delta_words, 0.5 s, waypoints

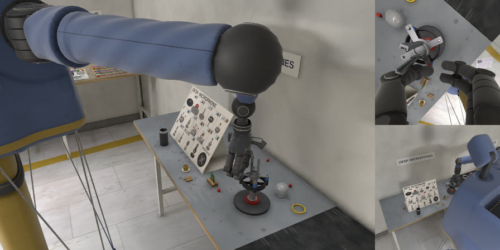R 173 645 879, 0 100 0, -58 0 -81, 13, tips 0 -20 161, 15 17 160, -15 16 160. Base. Camera 797, -1 45 89, 100 3 0

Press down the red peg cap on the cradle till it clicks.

R left 18 up 2 away 22 tipnear 1 open 15t500491502i500503500m500505500 B500500500
